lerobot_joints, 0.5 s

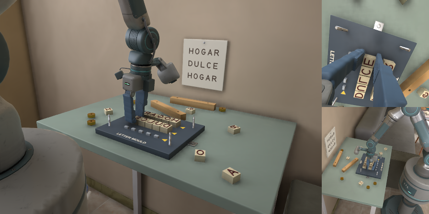R joints 46 32 122 11 26 80, 361 -311 33, 7 5 -100, 69 -73 1, 28. Torso joints 150. Base. Camera -348 -220 311, 92 -22 -32, -22 -97 2
{"j1.pos": 46.0, "j2.pos": 31.9, "j3.pos": 121.9, "j4.pos": 11.4, "j5.pos": 26.0, "j6.pos": 80.4, "grip.pos": 31, "t1.pos": 150.3, "forward.pos": 0.0, "left.pos": 0.0, "turn_left.pos": 0.0}

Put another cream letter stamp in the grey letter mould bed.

{"j1.pos": 46.1, "j2.pos": 31.7, "j3.pos": 122.0, "j4.pos": 11.4, "j5.pos": 26.2, "j6.pos": 80.3, "grip.pos": 48, "t1.pos": 150.7, "forward.pos": 0.1, "left.pos": -0.1, "turn_left.pos": 0.0}
